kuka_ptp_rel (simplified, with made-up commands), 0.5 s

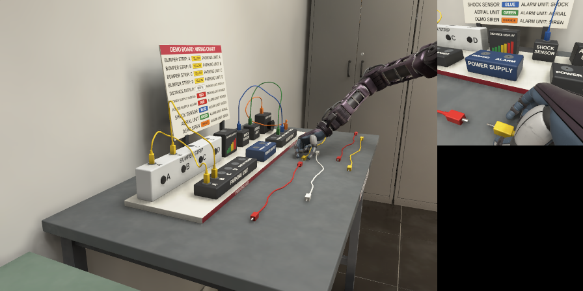R joints 32 74 -67 110 11 -29 123, 472 -275 13, 30 54 -79, 86 -52 -3, 16, tips 13 19 104, 13 60 105, 6 37 62, -9 34 56, -18 33 50. Torso joints 673. Base. Camera 862 977 396, -6 -96 -26, -100 7 -1

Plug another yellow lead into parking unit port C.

PTP_REL {A1 -0.08, A2 -0.02, A3 0.01, A4 -0.23, A5 -0.06, A6 0.22, A7 0.02}
GRIP(8.8)
SET_thumb({thumb_x -0.4, thumb_y 4.0, thumb_z 0.5})
SET_index({index_x 0.1, index_y -5.6, index_z 0.2})
